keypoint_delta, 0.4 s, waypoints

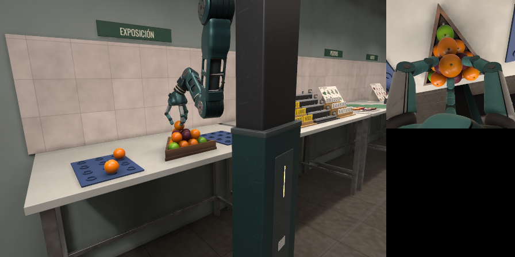R -80 174 1096, 0 100 8, 99 1 -15, 54, tips 0 -36 152, 30 17 152, -30 17 151. Base. Camera 323, -1 19 98, 100 4 0

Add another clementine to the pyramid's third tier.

R471448465492501492509500498t500497500i504502500m496502501 B500500500
